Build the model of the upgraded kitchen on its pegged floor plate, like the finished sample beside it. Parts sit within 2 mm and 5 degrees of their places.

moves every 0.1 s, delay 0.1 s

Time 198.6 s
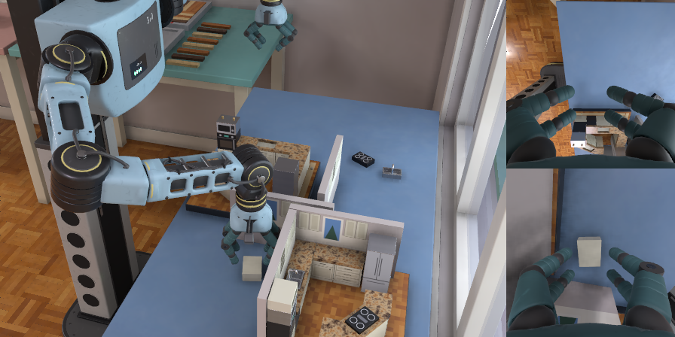C535 R499710470500600500400500504050t519467631i519533631m481533631r481467631e429639443 L512666629500600500596500473037t519527611i519473611m481473611r481527611e462623686

R500526500
R500518499
hold
hold
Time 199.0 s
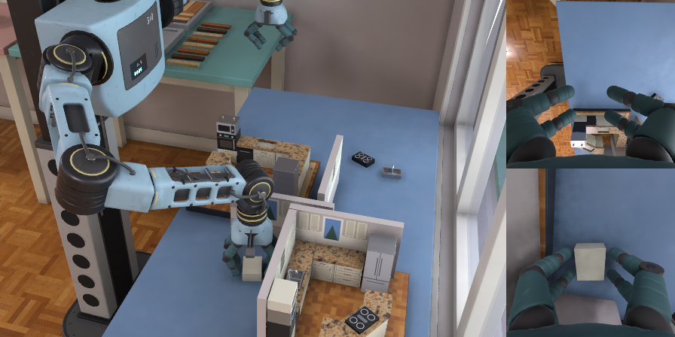C535 R499718470500600500400500504050t519467631i519533631m481533631r481467631e430641444 L512666628500600500596500473037t519527611i519473611m481473611r481527611e462623686

hold
hold
Rt500512500i500488500m500488500r500512500
hold
Rt500512500i500488500m500488500r500512500
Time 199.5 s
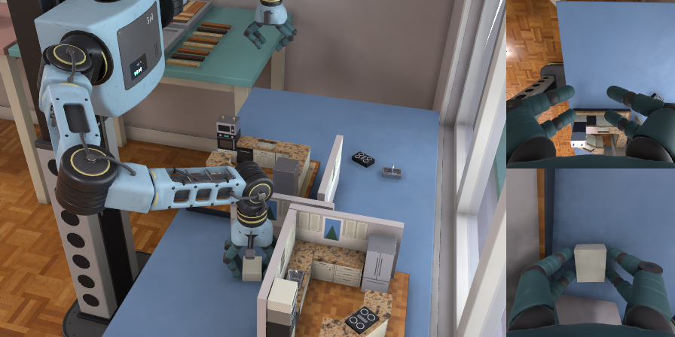C535 R499718470500600500400500504040t519472632i519529631m481529631r481471631e430641444 L512666629500600500596500473037t519527611i519473611m481473611r481527611e462623686

Rt500505498i500492498m500493498r500507498
Rt500512495i500479493m500480493r500519493
Rt500520491i500468486m500469486r500530487
Rt500521492i500468486m500469487r500531487
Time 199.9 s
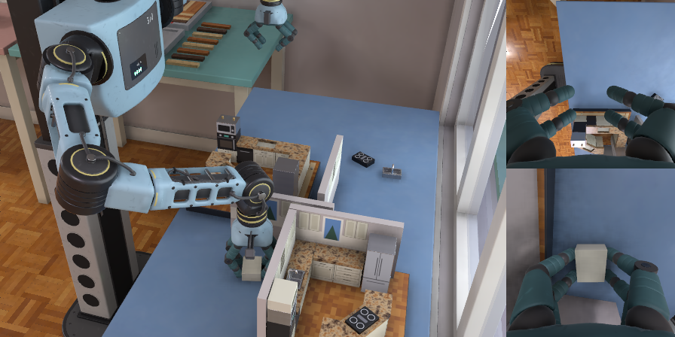C535 R499718470500600500400500504034t519475631i519526631m481526631r481475631e430641444 L512666629500600500596500473037t519527611i519473611m481473611r481527611e462623686

Rr500530487
Rt500520493
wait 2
R499484500
R499467500
R499447500
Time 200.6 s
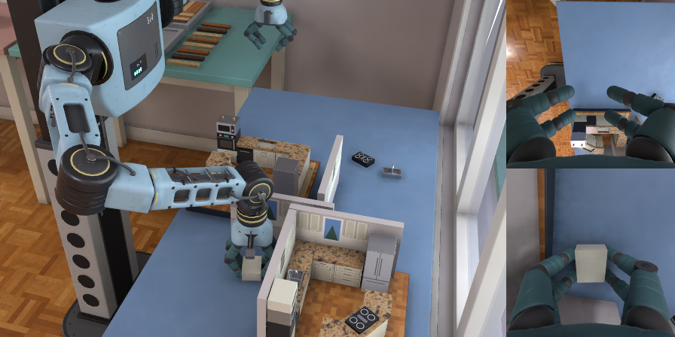C535 R499717470500600500400500504033t519476630i519526631m481525631r481475631e430641444 L512666628500600500596500473037t519527611i519473611m481473611r481527611e462623686

R498434501
R498425504500500500500
R498423509500502500500
R496428522500506500500
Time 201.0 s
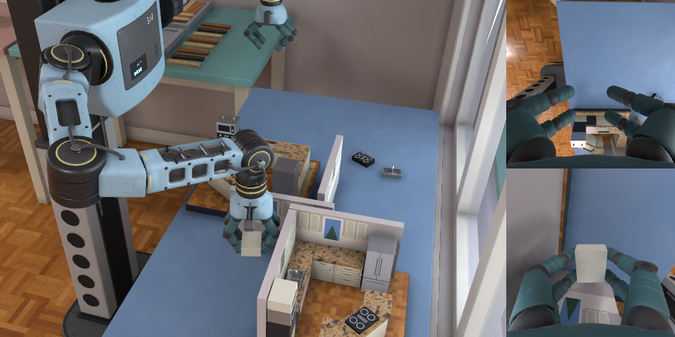C535 R499697470501600500400501504033t519476630i519526631m481525631r481475631e428635442 L512666628500600500596500473037t519527611i519473611m481473611r481527611e462623686

R494436535500511501500e515481503
R492453547500517501500
R490470555500523501500
R489485565500532501500
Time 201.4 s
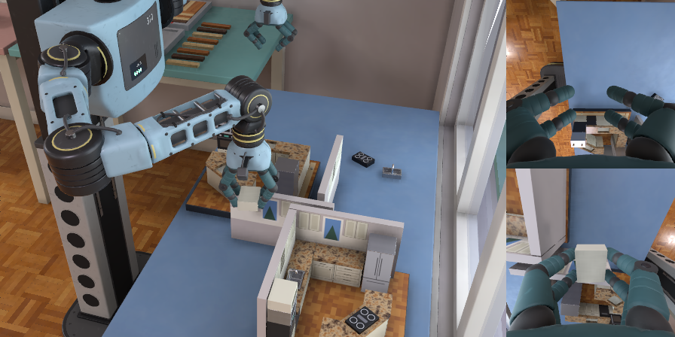C535 R498676480501600500401501515033t519476630i519526631m481525631r481475631e431629442 L512666628500600500596500473037t519527611i519473611m481473611r481527611e463623686

R488493573501540500500
R487497579501547500500
R486498582501551500500
R486498583501554500500e551498539
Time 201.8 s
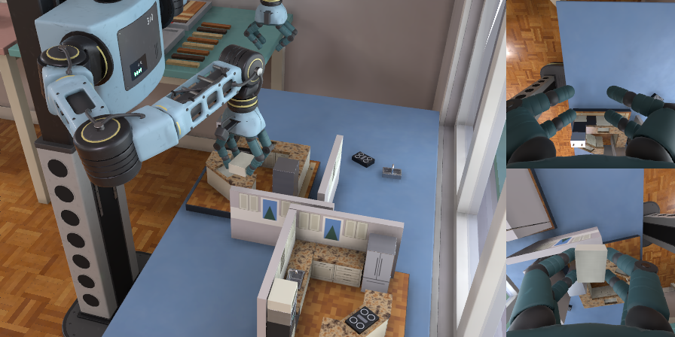C535 R495672503501600499416501555033t519476630i519526631m481525631r481475631e443629448 L512666628500600500596500473037t519527611i519473611m481473611r481527611e463623686

R486498583501555500500
R485498583501554500500
R485498583501552500500
R485498582502548500500
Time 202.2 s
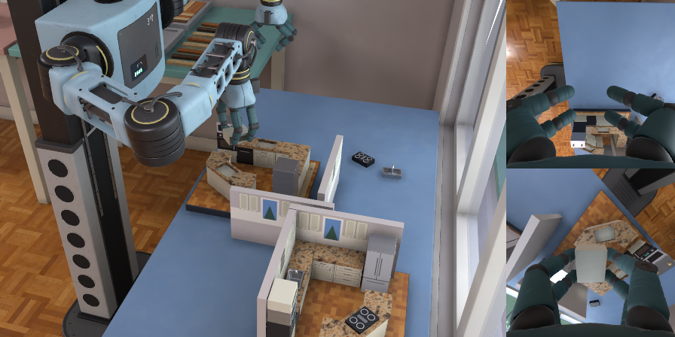C535 R491671531500600498464502593033t519476630i519526631m481525631r481475631e460628462 L512666629500600500596500473037t519527611i519473611m481473611r481527611e463624686

R486500581502542500500
R487507573502533500500
R488516562501525500500
R491523542501515500500
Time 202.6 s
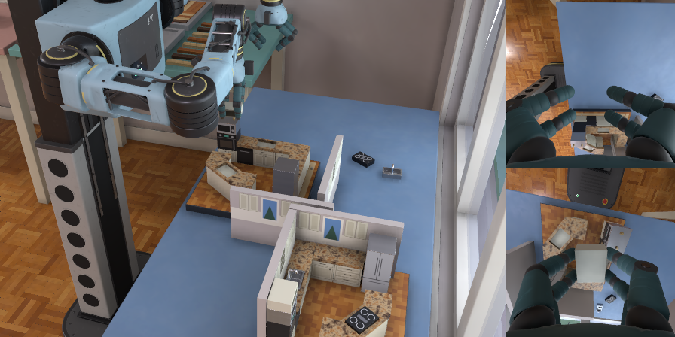C535 R487671555500600499510501600033t519476630i519526631m481525631r481475631e473628484 L512666629500600500596500473037t519527611i519473611m481473611r481527611e463624686

R494526524501508500500
R497520510
hold
hold
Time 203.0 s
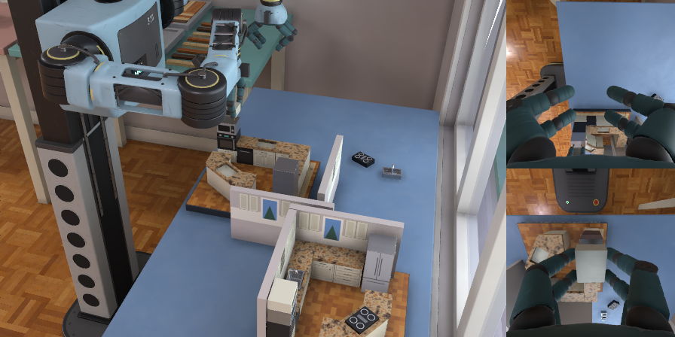C535 R485679569499600499527501596033t519476630i519526631m481525631r481475631e475631494 L512666629500600500596500473037t519527611i519473611m481473611r481527611e463624686

R498500500501500499500
Rt500519494m500469487
hold
hold
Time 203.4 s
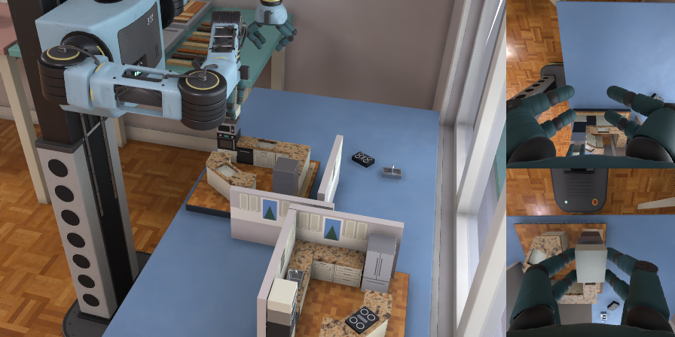C535 R485680569500600500528500596033t519476630i519526631m481525631r481475631e475631494 L512666629500600500596500473037t519527611i519473611m481473611r481527611e463624686

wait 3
R499502498
R498505498501499499500
R498506498
R498505499
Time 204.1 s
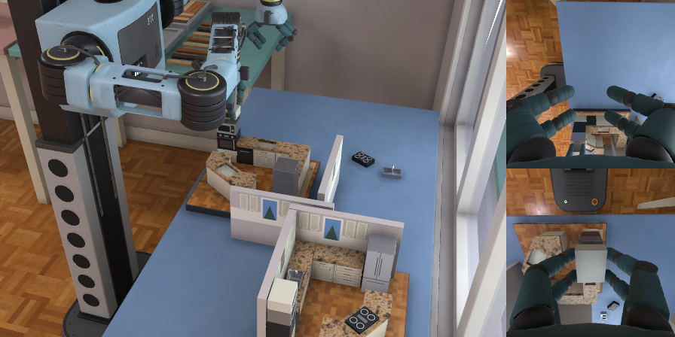C535 R485681569500600500527500596033t519476630i519525631m481525631r481475631e475632493 L512666629500600500596500473037t519527611i519473611m481473611r481527611e463624686

R498505499e500498500
R498505499
R499505500
R499504500
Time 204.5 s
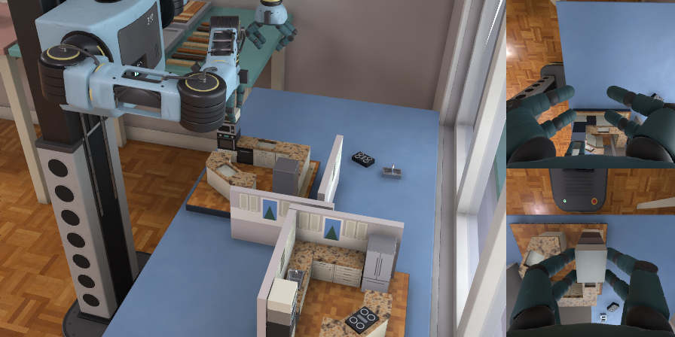C535 R484683569501600501527499596033t519476630i519525631m481525631r481475631e475632492 L512666629500600500596500473037t519527611i519473611m481473611r481527611e463623686

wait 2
Rt500514496i500476491m500476491r500523492
R499501499t500505499i500491498m500492498r500508498
Rt500499500i500501500m500501500r500499500
R499500499t500497500i500503500m500503500r500497500
R499499499t500495500i500505500m500505500r500495500
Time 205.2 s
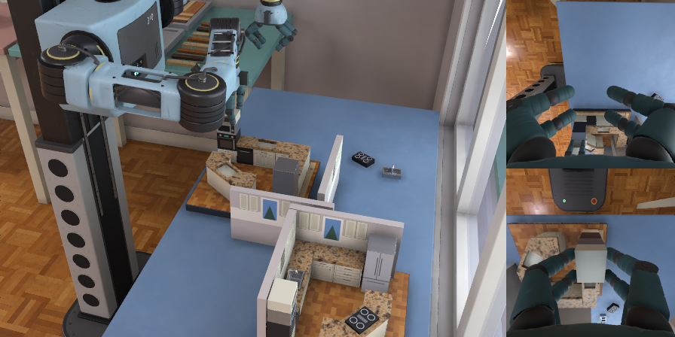C535 R484684569501600501527499596036t519475631i519527631m481526631r481474631e475632492 L512666629500600500596500473037t519527611i519473611m481473611r481527611e463623686

R499496499t500493500i500507500m500507500r500493500
R498491500
R498485500i500503500m500503500
R498479500r500499500
